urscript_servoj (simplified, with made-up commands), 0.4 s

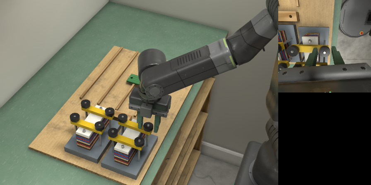R joints -26 21 97 0 62 109, 452 119 124, 0 0 -100, -99 -12 0, 38. Torso joints 412. Base. Camera 153 911 1008, 29 -69 -66, -91 -41 3
servoj([-0.4542, 0.3688, 1.6931, -0.0021, 1.0746, 1.9064])
rq_move(167)
set_torso([0.412])
set_base([0.000, 0.000, 0.0000])

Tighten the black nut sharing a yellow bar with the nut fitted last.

servoj([-0.4550, 0.3657, 1.6892, -0.0020, 1.0825, 1.9197])
set_base([0.000, 0.000, -0.0002])
